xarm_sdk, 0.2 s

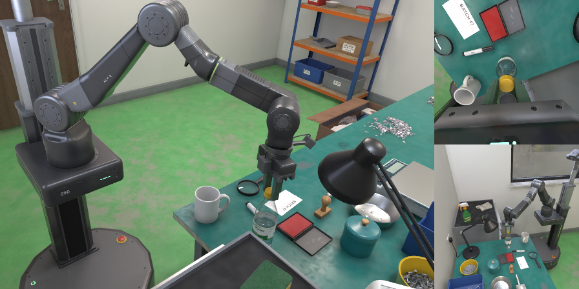R 630 322 213, 1 0 -100, 95 -30 1, 31. Camera 1061 -292 792, -62 58 -52, 65 76 7
arm.set_servo_cartesian([630.2, 322.4, 212.9, 179.4, -0.3, 72.4])
arm.set_gripper_position(241)

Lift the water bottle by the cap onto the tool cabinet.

arm.set_servo_cartesian([629.0, 322.0, 197.8, 179.9, -0.2, 60.9])
arm.set_gripper_position(9)
